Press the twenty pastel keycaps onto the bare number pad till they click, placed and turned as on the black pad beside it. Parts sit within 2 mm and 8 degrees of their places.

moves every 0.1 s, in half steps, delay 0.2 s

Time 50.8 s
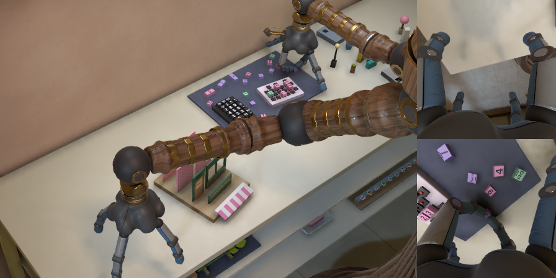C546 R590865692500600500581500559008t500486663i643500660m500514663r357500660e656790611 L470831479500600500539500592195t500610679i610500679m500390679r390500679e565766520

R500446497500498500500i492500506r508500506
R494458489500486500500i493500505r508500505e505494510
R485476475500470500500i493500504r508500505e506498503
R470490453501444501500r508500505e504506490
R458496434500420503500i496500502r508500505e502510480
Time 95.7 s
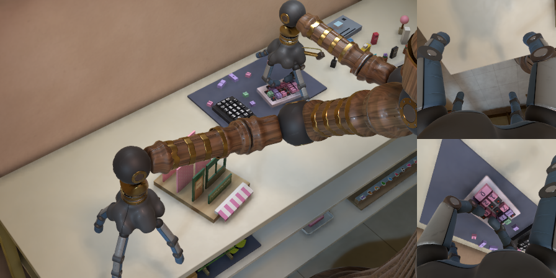C546 R576858663500600500413500450018t500482663i646500658m500519663r354500657e652796592 L470831479500600500539500592195t500610679i610500679m500390679r390500679e565766520

R494488533500524500500m500501500
R488496563500546500500
R483502591500568500500
R481504605500576500500
R480506604501574501500
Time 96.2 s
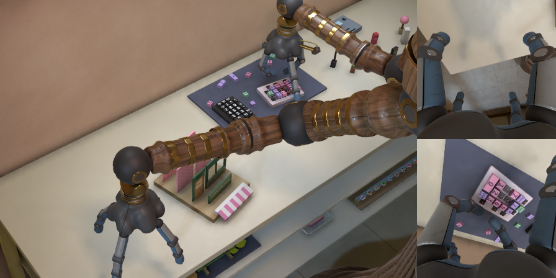C546 R573856677501600500401501483021t500480663i646500658m500520663r354500658e650791607 L470831479500600500539500592195t500610679i610500679m500390679r390500679e566766520

R483504588503566503500
R488502568503552503500e472464556
R494500541501532501500
R499498521501516501500
hold
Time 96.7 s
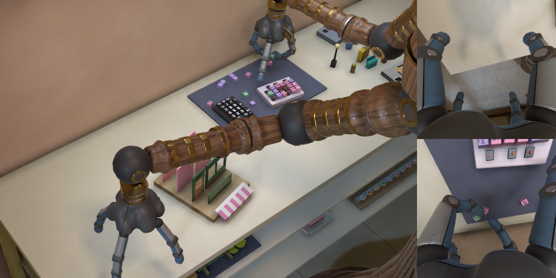C546 R569858699501600499407501537021t500480663i646500658m500520663r354500658e641781625 L470831479500600500539500592195t500610679i610500679m500390679r390500679e565766520

hold
R503498497501500501500
hold
R500498497
R500498497
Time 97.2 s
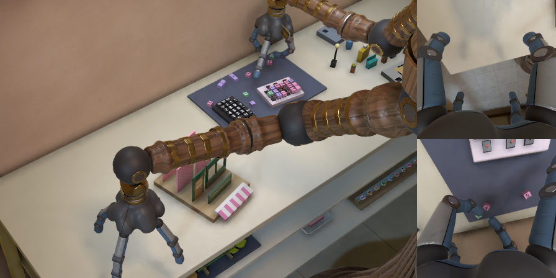C546 R569858700500600500408500540021t500480663i646500658m500520663r354500658e641781625 L470831479500600500539500592195t500610679i610500679m500390679r390500679e565766520

R501506499
R503520497500502500500
R501528496
R503528497500502500500
R501518499
R500510497
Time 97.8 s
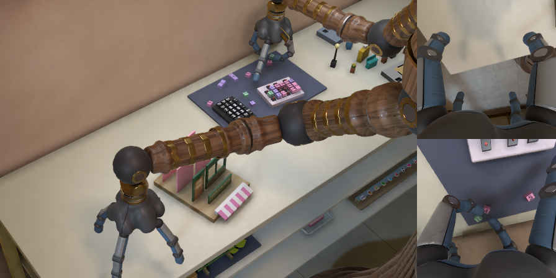C546 R569863700500600500409500541021t500480663i646500658m500520663r354500658e640781625 L470831479500600500539500592195t500610679i610500679m500390679r390500679e565766520

R500504497t500505500m500495500
hold
Rt500505500m500495500
Rt500505500m500495500
Rt500505500m500495500
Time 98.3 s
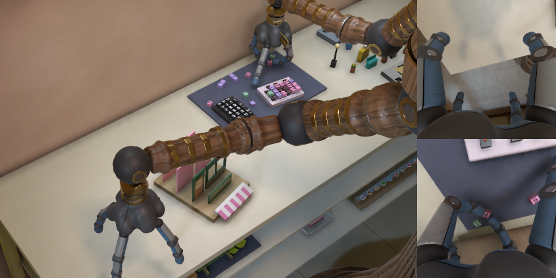C546 R569866700500600500409500541013t500484663i646500658m500517663r354500658e640781625 L470831479500600500539500592195t500610679i610500679m500390679r390500679e565766520

Rt500501499m500498499
Rt500502497i498500502m500495496r502500502
Rt500503496i494500505m500494494r507500506
Rt500504497i491500508m501493495r509500508
Ri491500507m501494497r509500507
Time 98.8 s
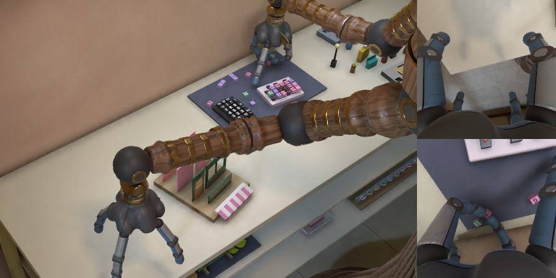C546 R569866700500600500409500541009t500485663i645500659m499515663r355500658e640781625 L470831479500600500539500592195t500610679i610500679m500390679r390500679e565766520

R503492497i492500506r507500506
R503480497i493500505r505500504
R500462497i493500505m501494496
R500446497
R504448490500504500500
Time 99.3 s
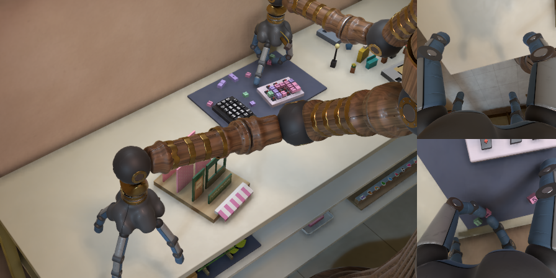C546 R569863700500600500409500541009t500486663i633500668m500514664r367500668e641781624 L470831479500600500539500592195t500610679i610500679m500390679r390500679e565766520

R508466477500508500500
R512484451500518500500
R518494422500530500500
R525498403499538499500
R528498397499540499500
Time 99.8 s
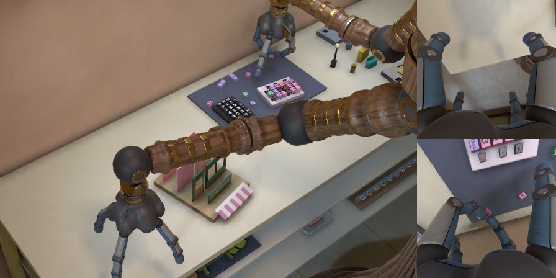C546 R571854693499600500414499550009t500486663i629500671m500514664r367500668e644787614 L470831479500600500539500592195t500610679i610500679m500390679r390500679e565766520

R525500397500540497500
R525504397500540497500
R524506404499536499500
R521508419499532499500
R515506443499522499500
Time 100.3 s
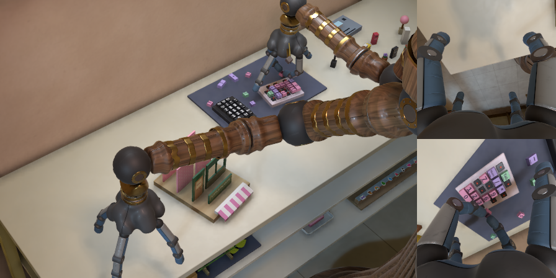C546 R578854666499600500438499579009t500486663i629500671m500514664r367500668e648798585 L470831479500600500539500592195t500610679i610500679m500390679r390500679e565766520

R509502467499512499500
R504498484
hold
R501500499500500500500
hold
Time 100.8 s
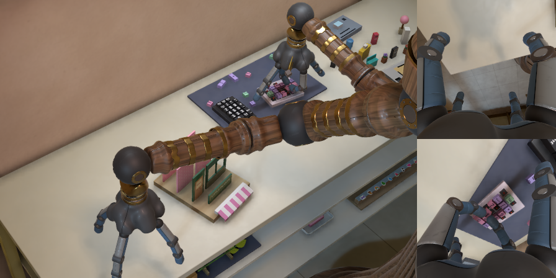C546 R581855655500600500451500587009t500486663i629500671m500514664r367500668e648799576 L470831479500600500539500592195t500610679i610500679m500390679r390500679e565766520

hold
R500506497t500503498m501495496
R501516499i502500499m501496497r499500499
R501516499t500502499i503500497r497500498
R501510499i505500496m501497498r495500496
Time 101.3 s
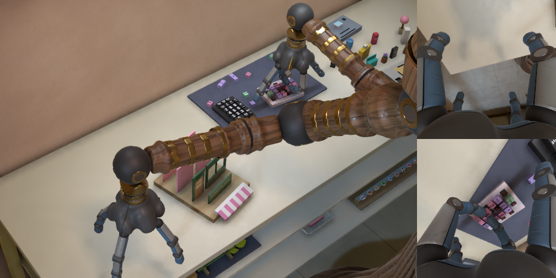C546 R581857655500600500451500587009t500486663i629500671m500514663r367500668e648799576 L470831479500600500539500592195t500610679i610500679m500390679r390500679e565766520

R503504497i507500494r496500497
R503500497t500501499i505500496m500498499
Rt500499500m500501500r497500497
Rt500496500i505500496m499505501r495500496
Rt500494501i514500489m499507501r493500494
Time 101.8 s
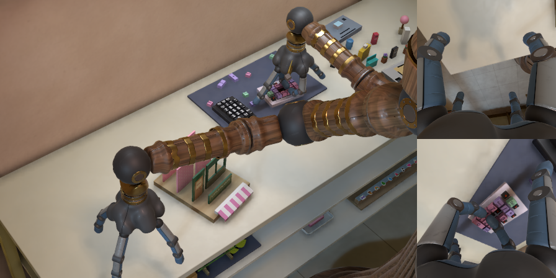C546 R581859655500600500451500587005t500487662i630500670m501512662r363500665e648799576 L470831479500600500539500592195t500610679i610500679m500390679r390500679e565766520

Ri514500490r494500495
Ri511500492r497500497
Rt500499500i505500496r496500497
Ri506500495r496500496
hold
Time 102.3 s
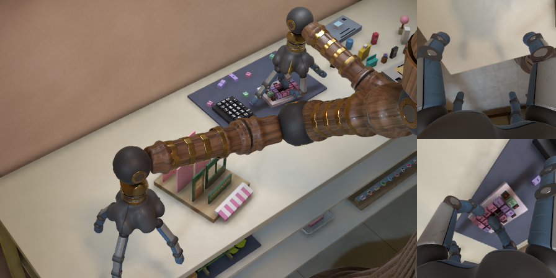C546 R581859655500600500451500587018t500481663i641500662m500518663r358500661e648799576 L470831479500600500539500592195t500610679i610500679m500390679r390500679e565766520

R500496497r498500498
R500494497i502500498
R501486499
R500480500t500499500m500502500
R488482510500496500500i503500497
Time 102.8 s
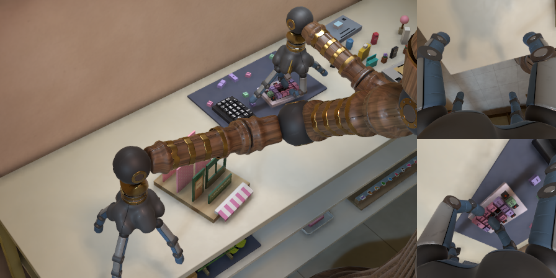C546 R581858655500600500451500587018t500481663i644500659m500519663r354500657e648799576 L470831479500600500539500592195t500610679i610500679m500390679r390500679e565766520

R471488525501488499500
R444496549501478499500e491480598
R419502569501470499500
R412506579503466497500
R409506577503466500500
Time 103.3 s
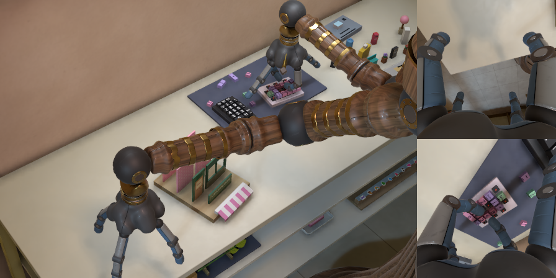C546 R571856663501600501440500580021t500480663i644500660m500520663r354500657e645795596 L470831479500600500539500592195t500610679i610500679m500390679r390500679e565766520

R422504566503470500500
R438500552501476501500
R461498530503484503500
R482498513503492503500
hold
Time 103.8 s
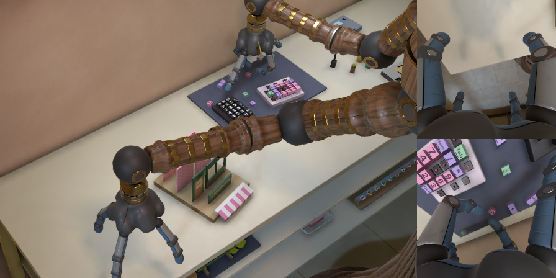C546 R550858682504600503421501561021t500480663i644500660m500521663r354500657e632783619 L470831479500600500539500592195t500610679i610500679m500390679r390500679e566766520

R501498499
hold
R501498499
R501500499
R503514497
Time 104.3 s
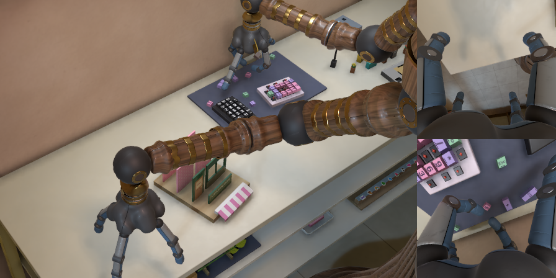C546 R549858683503600503420500559021t500480663i644500660m500521663r354500657e632782619 L470831479500600500539500592195t500610679i610500679m500390679r390500679e566766520

R503526497
R500528497e495494509
R500524497
R501514499
R503506497t500503500i502500498m500497500
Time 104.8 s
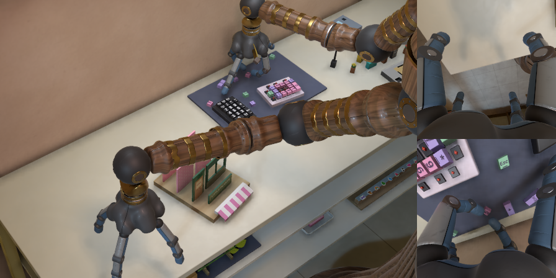C546 R549865683503600503420500559021t500480663i644500660m500521663r354500657e631782620 L470831479500600500539500592195t500610679i610500679m500390679r390500679e566767520

Rt500505500m500495500
Rt500505500
R500498497t500505500i503500497m500495500
Rt500505500m500495500
Rt500503500m500498500
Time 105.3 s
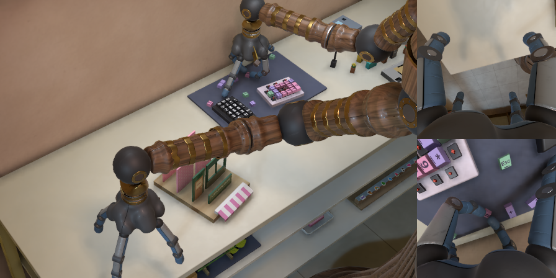C546 R549866683503600503420500560011t500485663i642500661m500516663r354500657e631782620 L470831479500600500539500592195t500610679i610500679m500390679r390500679e566767520

R501496499t500501498i503500498m501498498r503500502
R501486499i502500499r505500504
R501472499i501500499r505500504
R503456497t500502500i499500501m500498499r503500503
R503446497500502500500t500502500r503500503
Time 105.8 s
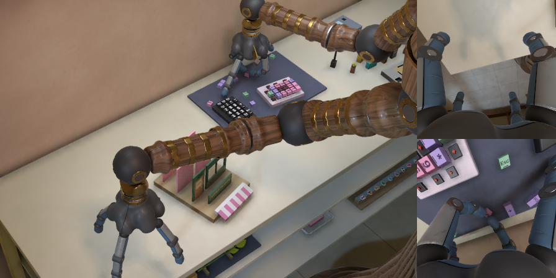C546 R549863683503600504420500559009t500486663i644500659m500515663r358500660e632782620 L470831479500600500539500592195t500610679i610500679m500390679r390500679e566767520

R507456493500512500500
R514476485500526500500
R526490475499552501500
R538496468499574501500
R545498463497582500500
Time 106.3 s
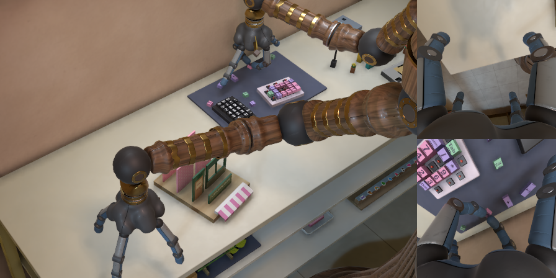C546 R552854680502600503435499576008t500487663i642500661m500515663r360500663e634785615 L470831479500600500539500592195t500610679i610500679m500390679r390500679e566767520

R545498463499582501500e517522456
R544498462500584500500e518522454
R545498463500584500500
R543498463500582500500
R543498463500584500500
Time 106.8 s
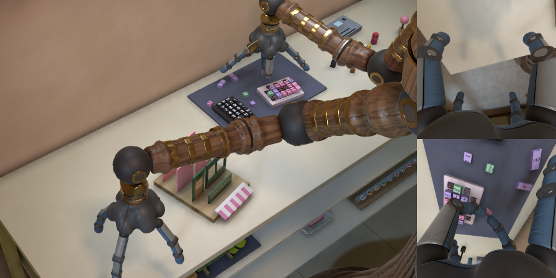C546 R564854671501600500510500599008t500487663i642500661m500515663r360500663e640793600 L470831479500600500539500592195t500610679i610500679m500390679r390500679e566766520

R544502465500584500500
R544504465501580501500
R537504466501570501500
R530504473500556500500
R518502484500536500500
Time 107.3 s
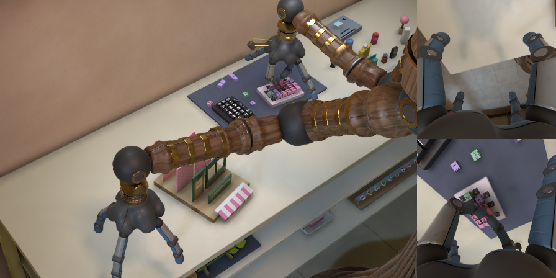C546 R576855662499600500577500564008t500487663i642500661m500515663r360500663e645798584 L470831479500600500539500592195t500610679i610500679m500390679r390500679e566766520

R508500491501518499500
hold
hold
hold
R504508496
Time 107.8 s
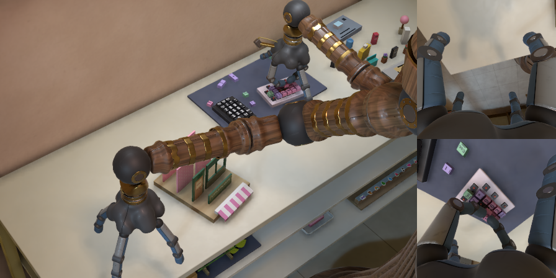C546 R578855660500600500587500549008t500487663i642500661m500515663r360500663e646798580 L470831479500600500539500592195t500610679i610500679m500390679r390500679e565766520

R504516493
R503516494m499498499
R501510499
R501504499
Rt500501499
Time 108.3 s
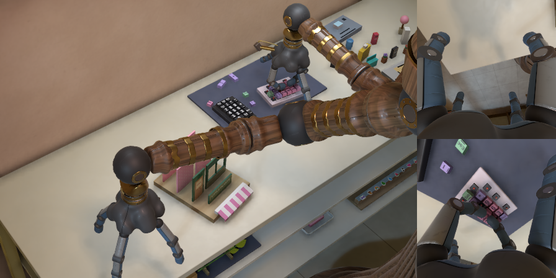C546 R579859659500600500587500550008t500487663i642500661m500515663r360500663e646799579 L470831479500600500539500592195t500610679i610500679m500390679r390500679e566766520

R501498499500500500500m500501500
Rt500499500m501502501
Rt500498500m501503501
Rt500497500m500504500
Rt500495500m500505500r499500499
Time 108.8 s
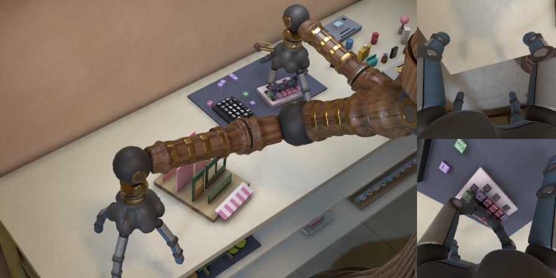C546 R579859659500600500587500550009t500486663i642500661m500515663r360500663e646799579 L470831479500600500539500592195t500610679i610500679m500390679r390500679e566766520

Ri501500499
Ri502500498m500502500r496500497
Ri503500497r495500496
hold
Ri505500496r498500498
R501496499r498500498
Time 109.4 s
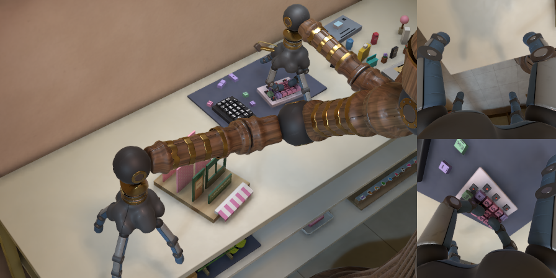C546 R579859659500600500587500550018t500481663i642500661m500519663r356500659e646799579 L470831479500600500539500592195t500610679i610500679m500390679r390500679e566766520

R501492499
R500486497r496500497
R500480497
R503476497r498500498
R500476497500498500500
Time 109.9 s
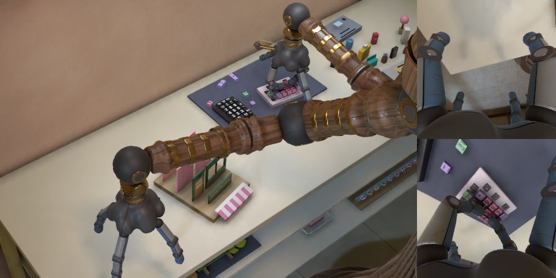C546 R579857659500600500587500550018t500481663i646500657m500519663r355500658e646799580 L470831479500600500539500592195t500610679i610500679m500390679r390500679e566766520

R493480496497490500500
R483486495494476497500
R466488490493452493500
R451488485491432489500e475484565
R444490484490426488500
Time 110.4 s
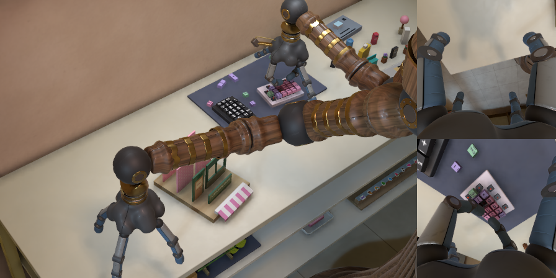C546 R575852658503600497575500566018t500481663i646500657m500519663r354500657e644797585 L470831479500600500539500592195t500610679i610500679m500390679r390500679e565766520

R446490485491424486500
R444490481492424485500
R447492483495426485500
R454494485498436487500
R463494487500450492500
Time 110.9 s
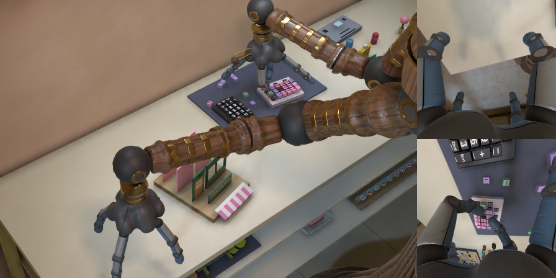C546 R560850654520598498511500599018t500481663i646500657m500519663r354500657e634792600 L470831479500600500539500592195t500610679i610500679m500390679r390500679e566766520

R477496489500468494500
R490498493500484497500
hold
hold
hold
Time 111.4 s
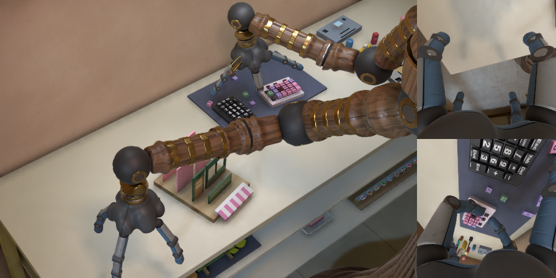C546 R554850652526597504483500599018t500481663i646500657m500519663r354500657e630789604 L470831479500600500539500592195t500610679i610500679m500390679r390500679e566767520

R501516499
R501532499
R500532497
R500522497
R503514497
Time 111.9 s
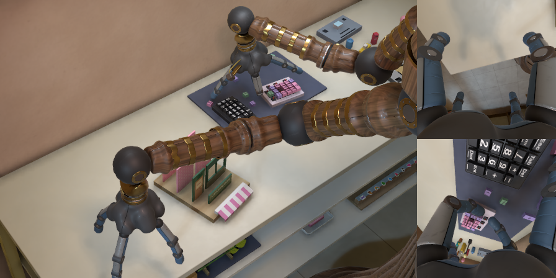C546 R554855652526597504484500599018t500481663i646500657m500519663r354500657e630790603 L470831479500600500539500592195t500610679i610500679m500390679r390500679e566766520

R503506497
R497500494
R490500490i499500501
R478500485e484488518
R473498483
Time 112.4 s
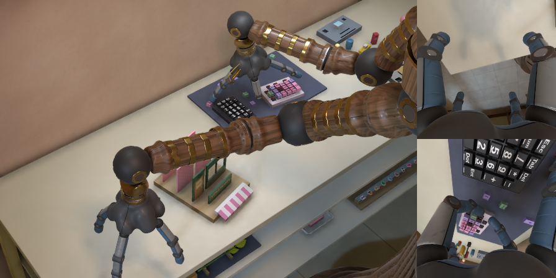C546 R553858651525597504484500599018t500481663i647500657m500519663r354500657e629790603 L470831479500600500539500592195t500610679i610500679m500390679r390500679e566766520

R480498487
R488498489i500500499
R496488493i501500499
R501478496i500499500
R501466499
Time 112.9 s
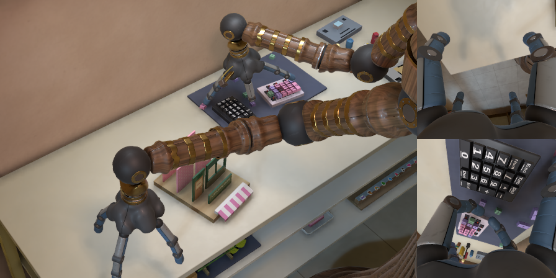C546 R548857648525597504484500599018t500481663i646500657m500519663r354500657e627788605 L470831479500600500539500592195t500610679i610500679m500390679r390500679e566766520

R501460499i499500501
R501466499
R501478499
R501490499
hold
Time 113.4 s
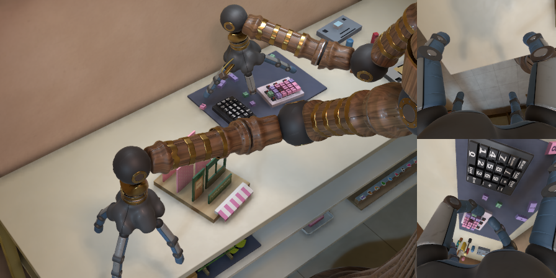C546 R548849648525597504484500599018t500481663i646500657m500519663r354500657e627788605 L470831479500600500539500592195t500610679i610500679m500390679r390500679e566766520

hold
R486498495500494503500t500498500m500501500
R466500490499486507500
R434508485496476513500
R407520479495466517500
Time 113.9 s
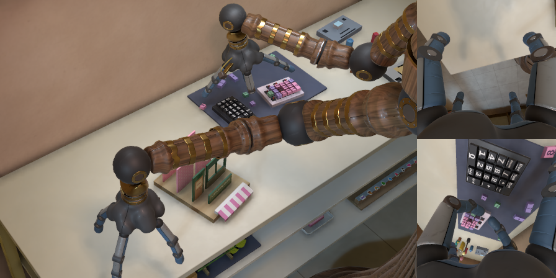C546 R544849648523597505479500598020t500480663i646500658m500520663r354500657e625787606 L470831479500600500539500592195t500610679i610500679m500390679r390500679e566766520

R393526477494462521500
R393528477492462523500
R407524482492468520500e455470521
R429518485492474517500
R454510490495482512500
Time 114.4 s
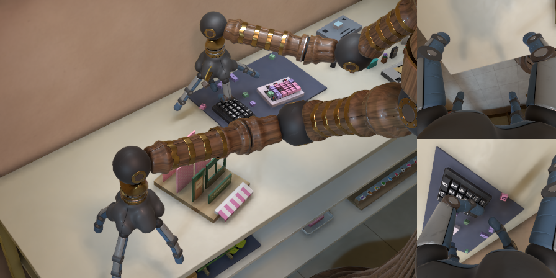C546 R516856642506600503448501586021t500479663i646500658m500520663r354500658e613781610 L470831479500600500539500592195t500610679i610500679m500390679r390500679e566766520

R479502494497492506500
R493498496499498504500
hold
hold
hold
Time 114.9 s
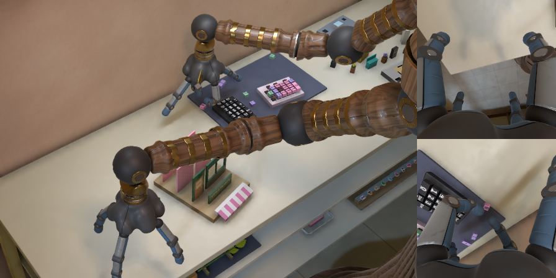C546 R509858641500600500441500581021t500479663i646500658m500520663r354500658e610778612 L470831479500600500539500592195t500610679i610500679m500390679r390500679e566766520

R501514499500496500500
R501530499500494500500
R503530497501496501500
R503522497
R503516497
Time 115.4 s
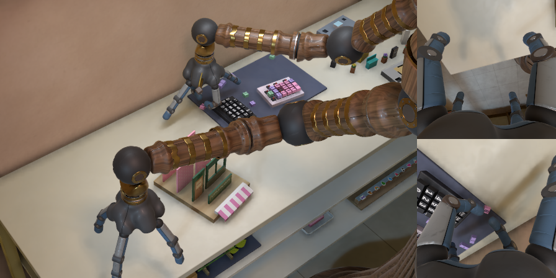C546 R509863641500600500439500579021t500479663i646500658m500520663r354500658e609778611 L470831479500600500539500592195t500610679i610500679m500390679r390500679e566766520

R501508499t500503500m500497500
Rt500506500m500495500
Rm500495500
Rt500506500m500495500
Rt500506500m500495500
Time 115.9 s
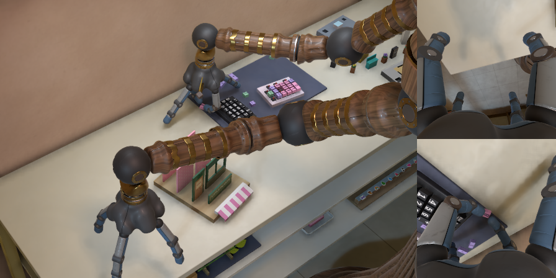C546 R509866641500600500439500579013t500484663i646500658m500516663r354500658e609778611 L470831479500600500539500592195t500610679i610500679m500390679r390500679e566766520

Rt500501499m500499499
Rt500502497i497500502m501496496r503500502
Rt500503496i493500506m501494494r507500506
Ri492500506m501495496r508500506
Ri492500506m500494497r508500506
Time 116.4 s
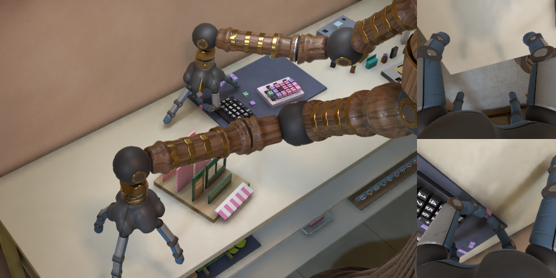C546 R509866641500600500439500579009t500486663i643500660m500515663r357500660e609778611 L470831479500600500539500592195t500610679i610500679m500390679r390500679e566766520

Ri492500506r508500506
R503486497i492500505r508500505
R503472497i492500505r508500505
R501454499i492500505r508500505
R503446500500502500500i493500504r506500504
